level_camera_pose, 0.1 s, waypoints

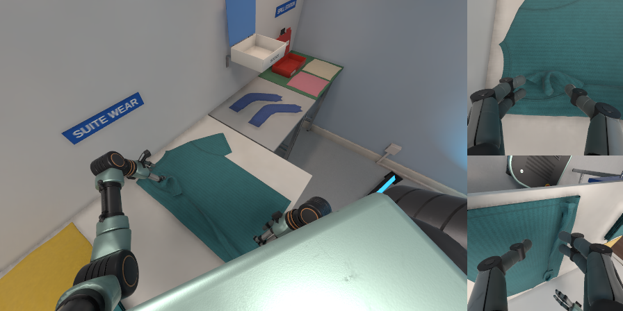R 105 694 151, -51 86 -5, -53 -37 -76, 42, tips 0 -30 146, 12 29 147, -12 29 146. L -336 678 398, 24 88 40, 79 7 -61, 61, tips 0 40 145, 12 -38 147, -12 -38 146. Base. Head -22 54. Camera 1605, 0 81 59, 100 0 0
R526673288449586495447463424042t500500500i500500500m500500500 L416670350524588540579507439061t500500500i500500500m500500500 B500500500 E500500

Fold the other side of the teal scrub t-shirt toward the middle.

R526673288448586494447463423041i500499500 L410670344524588540578507438062 B507484487
